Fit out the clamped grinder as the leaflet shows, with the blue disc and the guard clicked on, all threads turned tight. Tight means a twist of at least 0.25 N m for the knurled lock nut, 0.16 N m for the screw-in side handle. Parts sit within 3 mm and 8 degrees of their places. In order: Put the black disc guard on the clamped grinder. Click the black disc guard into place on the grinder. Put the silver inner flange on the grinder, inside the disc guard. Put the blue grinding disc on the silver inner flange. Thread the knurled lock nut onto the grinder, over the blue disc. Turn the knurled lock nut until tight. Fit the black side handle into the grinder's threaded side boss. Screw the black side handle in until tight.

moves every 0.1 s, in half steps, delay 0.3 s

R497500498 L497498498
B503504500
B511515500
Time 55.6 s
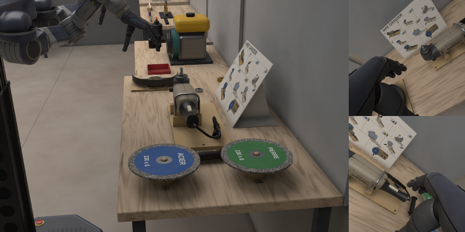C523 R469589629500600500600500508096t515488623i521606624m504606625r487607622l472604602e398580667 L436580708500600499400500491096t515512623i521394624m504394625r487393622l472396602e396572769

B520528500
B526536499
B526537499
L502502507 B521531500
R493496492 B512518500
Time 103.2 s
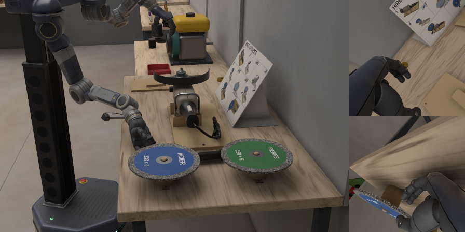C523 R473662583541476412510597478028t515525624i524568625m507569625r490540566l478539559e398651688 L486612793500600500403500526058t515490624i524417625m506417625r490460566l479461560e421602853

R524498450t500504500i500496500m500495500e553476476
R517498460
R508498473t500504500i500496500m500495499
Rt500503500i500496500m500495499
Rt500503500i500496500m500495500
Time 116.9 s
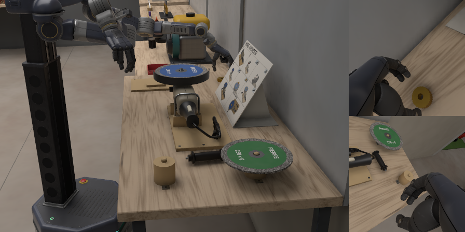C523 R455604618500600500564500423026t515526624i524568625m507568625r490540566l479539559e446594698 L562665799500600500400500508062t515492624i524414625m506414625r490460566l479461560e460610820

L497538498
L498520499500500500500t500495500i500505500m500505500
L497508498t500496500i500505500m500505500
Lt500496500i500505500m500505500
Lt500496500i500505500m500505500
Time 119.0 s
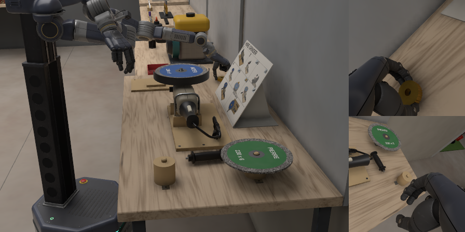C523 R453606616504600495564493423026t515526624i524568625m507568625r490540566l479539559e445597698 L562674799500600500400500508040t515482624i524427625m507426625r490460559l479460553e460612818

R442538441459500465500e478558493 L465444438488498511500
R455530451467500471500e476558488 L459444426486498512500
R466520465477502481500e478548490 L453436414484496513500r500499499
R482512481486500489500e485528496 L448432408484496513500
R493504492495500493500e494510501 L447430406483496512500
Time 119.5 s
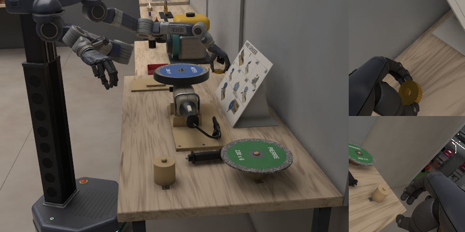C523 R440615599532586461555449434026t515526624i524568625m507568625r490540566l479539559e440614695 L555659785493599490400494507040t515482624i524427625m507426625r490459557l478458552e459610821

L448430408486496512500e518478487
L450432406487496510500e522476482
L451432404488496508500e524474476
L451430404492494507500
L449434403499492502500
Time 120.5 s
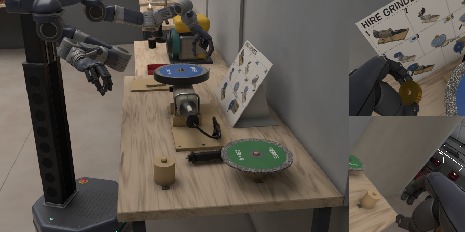C523 R438617597537582456552443437026t515526624i524568625m507568625r490540566l479539559e438617695 L527624731486596477401485497040t515482624i524427625m507426625r490458556l478458551e470597808

L432494397522498489500e515468389
L437504409519498489500e504478396
L451512433515498491500e497490421
L472518462509500495500e496496451
L488514486e497500478
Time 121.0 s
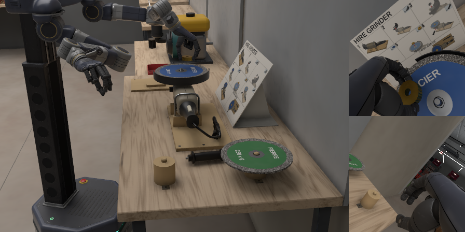C523 R438617596537582456552443436026t515526624i524568625m507568625r490540566l479539559e438617695 L510621703498600496400497491040t515482624i524427625m507426625r490458556l478458551e476587780

L496504499e499502494
Le500502500
hold
hold
hold
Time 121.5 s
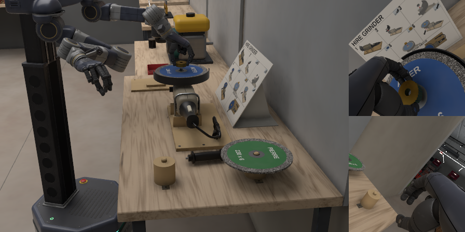C523 R438617596537582456552443436026t515526624i524568625m507568625r490540566l479539559e438617695 L506624698500600500400500491040t515482624i524427625m507426625r490458556l478458551e475587773

hold
R499500504 L499498504t503479495m499511497r500499499l500500499
hold
hold
hold
L498506503498500499500
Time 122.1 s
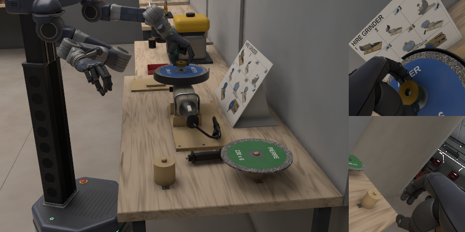C523 R438617597537582456552443436026t515526624i524568625m507568625r490540566l479539559e438617695 L506624698500600500400500491040t516482624i524427625m506427625r490457556l478458551e475587774

L496514505
L496516505498500499500t500479496
L496514502
L497508500
hold
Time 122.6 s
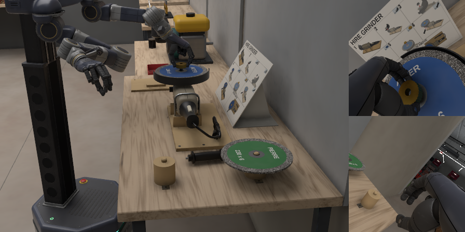C523 R438617597537582456552443436026t515526624i524568625m507568625r490540566l479539559e438617695 L506627699501600499400501491040t517482624i524427625m506427625r490457555l478458550e475589775

L496500502
hold
L498500503500504500500
L498500503500522500500
L496500502500546500500
R498498503 L498502503500572500500e501510562
L498502503499586502500t499484497i499509498m500508498
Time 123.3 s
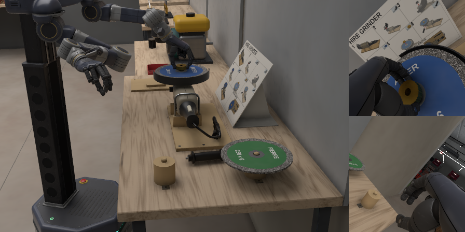C523 R438617597537582456552443436026t515526624i524568625m507568625r490540566l479539559e438617695 L506628699501600499400501495040t516482624i524427625m506427625r490457555l478458550e475590777

L498502503500578500500t500494499i500503499m500503499
L498502503500560500500t500501500i500499500m500499500e495510542
L498502503500534500500t500502500i500498500m500498500
L499500502498512499500t500503500i500497500m500497500
L504496495495502493500t499504500i500497500m500496500
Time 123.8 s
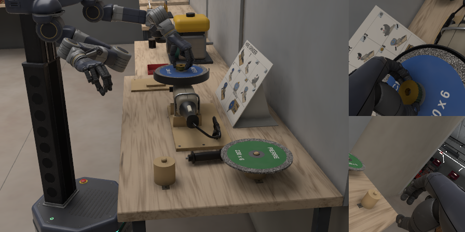C523 R438617597537582456552443436026t515526624i524568625m507568625r490540566l479539559e438617695 L506628699500600499417501556041t516482624i524426625m505426625r490457555l478458550e474593792

L513490490493500489500t499505500i500494500m500494500r500502504l500501503
L524492496496496492500t499503500r500501504
L534496502498492496500t498500500m501498500r500502507l501502506
L538496500498490499500t497495500r500501504l501501503
L536498493498490499500t497490500
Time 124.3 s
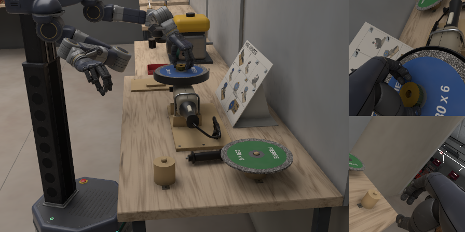C523 R438617597537582456552443436026t515526624i524568625m507568625r490540566l479539559e438617695 L508627698504600496423506564057t517492624i524420625m505420625r490458557l478459552e474594793

L528498484498492499500t501486500r500500502l500500502
L517496475498492499500t505484500
L505496468498490499500t508484500r500500502e505486465
L493496467500490500500t510488500r500500502l500500502
L478498467500490500500t513494501r500500502
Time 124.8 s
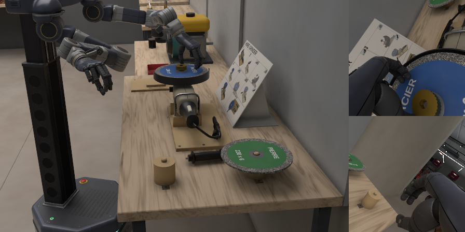C523 R439617597537582456552443437026t515526624i524568625m507568625r490540566l479539559e438617695 L517627697506600496419507558062t507495623i524418625m506419625r490460563l478461557e475593789

L469498475500490500500t513501502l501500501
L463500491500490500500t510508502
L467502507500490500500t505513502
L472502519500490500500t501515501
L480502528500490500500t497516501
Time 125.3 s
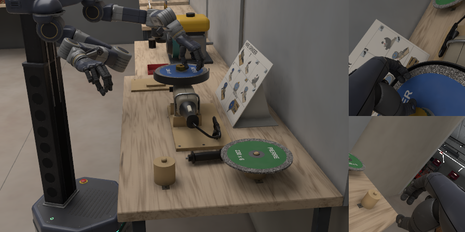C523 R438617597537582456552443436026t515526624i524568625m507568625r490540566l479539559e438617695 L516627690506600496415507552040t516474623i524418625m506419625r490460566l478461559e475591783

L490502535500490500500t493515500
L500502538502490501500t492512500
L513502538503490500500t490507500e499498520
L523502532501492498500t489500500e500494516
L529500521500492500500t488495500
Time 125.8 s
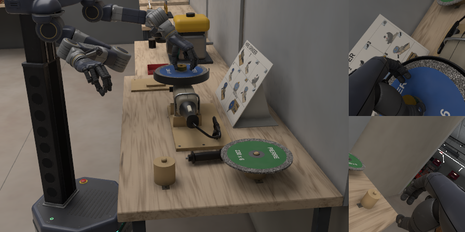C523 R438617597537582456552443436026t515526624i524568625m507568625r490540566l479539559e438617695 L509627694506600496410508543059t525492624i524418625m506419625r490460566l479461559e475593787

L534500509500490500500t489490500
L532500495500490500500t494487500
L524498483500492500500t500486500
L513498474498492499500t506486501
L501496470498490499500t510488501
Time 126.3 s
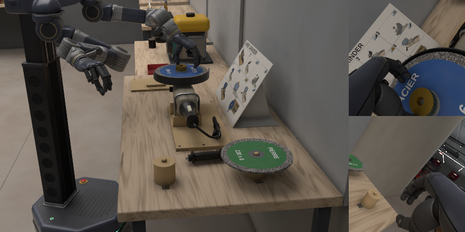C523 R438617597537582456552443437026t515526624i524568625m507568625r490540566l479539559e438617695 L515627700506600497407507536066t507499623i524418625m506419625r490460566l479461559e475592787

L488498467498490499500t514492501
L477498468498490499500t515499501
L466500478500490500500t515506502
L462502493500490500500t512513502
L463504508500490500500t507518502e500498500
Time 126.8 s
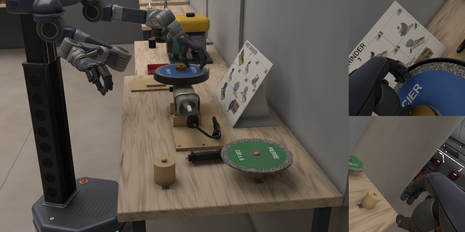C523 R439617597537582456552443437026t515526624i524568625m507568625r490540566l479539559e438617695 L519627695507600497404508528041t508475622i524418625m506419625r490460566l479461559e475591780

L470504522502490501500t500519502
L482502532502490501500t495517501
L491502537500490500500t494513500
L504502537500490500500t492507500
L514500534500492500500t491501500
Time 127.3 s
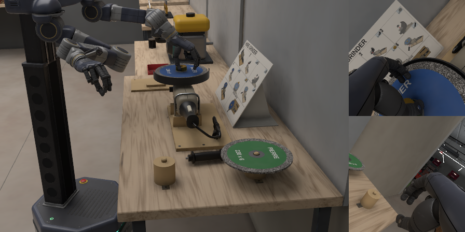C523 R438617596537582456552443436026t515526624i524568625m507568625r490540566l479539559e438617695 L511627694507600498402507520054t526488624i524418625m506419625r490460566l479461559e475590780

L523500526501492498500t490495500
L531500519501490498500t489490500
L535500507501490498500t492486500
L535500495500490500500t498484500
L523498480498490499500t505484501
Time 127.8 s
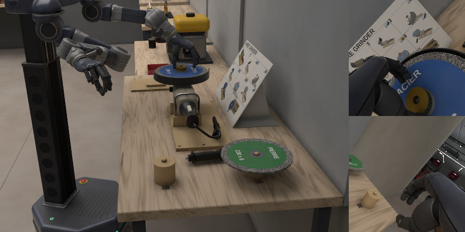C523 R438617597537582456552443436026t515526624i524568625m507568625r490540566l479539559e438617695 L512628701507600499401507513069t515503624i524418625m506419625r490460566l479461559e475591783

L511496470498490499500t510486501
L495496468498490499500t512492501e499488463
L482496468498490499500t515498501
L472498475500490500500t513506502
L466500485500492500500t510512502
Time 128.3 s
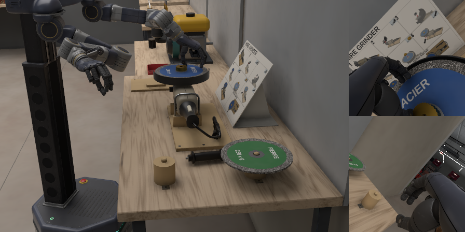C523 R439617597537582456552443437026t515526624i524568625m507568625r490540566l479539559e438617695 L520628699507600500400507504047t505480623i524418625m506419625r490460566l479461559e475590777

L463502498500492500500t505517502
L464502513500490500500t499520502
L473502524502490501500t494520501
L481504531502492501500t493515500
L476502524499494507500t491508500
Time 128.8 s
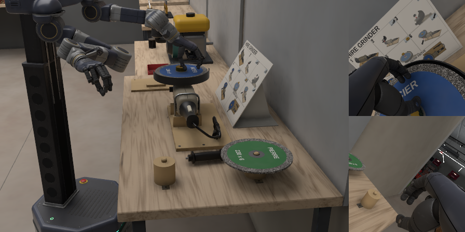C523 R438617596537582456552443436026t515526624i524568625m507568625r490540566l479539559e438617695 L514627694508600500400508497043t525476623i524418625m506419625r490460566l479461559e475589772

L470502512499498514500t490501500
L478500503t494495500
Lt497492500
L496498499t500493500
Lt500495500
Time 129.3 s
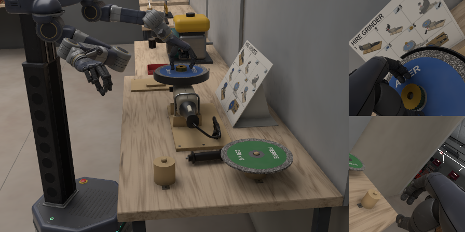C523 R438617597537582456552443437026t515526624i524568625m507568625r490540566l479539559e438617695 L506628699501600500400501491064t516497624i524418625m506419625r490460566l479461559e474592774

L502498501
L509498502501500496500t500499500e501490498
L515498504502500488500
L519498515
L524500524t500497500
